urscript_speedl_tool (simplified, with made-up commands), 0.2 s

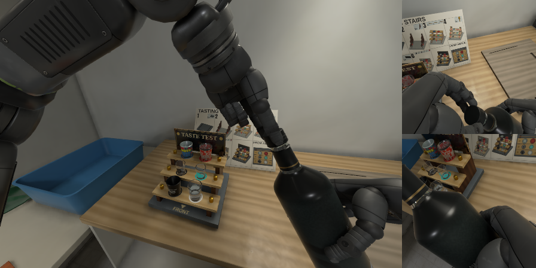R 171 236 133, -74 63 -25, 1 38 92, 58, tips 11 12 123, 20 84 125, 4 85 126, -13 90 122, -28 99 105. L 107 90 193, 48 82 -32, -28 -20 -94, 22, tips 17 -27 124, 24 -65 126, 6 -63 125, -10 -43 56, -22 -42 51. Base. Head 14 17. Camera 445, -1 41 91, 100 3 0

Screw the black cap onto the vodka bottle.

right: speedl(in_tool([0.001, 0.000, -0.002, 0.35, 0.01, -0.07]), a=5)
right: rq_move(140)
right: set_thumb([0.008, 0.003, 0.002])
right: set_index([0.000, 0.000, 0.000])
right: set_middle([-0.005, -0.003, -0.005])
right: set_ring([-0.005, 0.000, 0.004])
right: set_little([0.000, 0.000, 0.000])
left: speedl(in_tool([0.004, 0.002, 0.003, 0.00, 0.01, 1.85]), a=5)
left: rq_move(234)
left: set_thumb([0.000, 0.000, 0.000])
left: set_index([0.000, 0.000, 0.000])
left: set_middle([0.000, 0.000, 0.000])
left: set_ring([0.000, 0.000, 0.000])
left: set_little([0.000, 0.000, 0.000])
set_base([0.000, 0.000, 0.00])
set_head([0.00, 0.00])
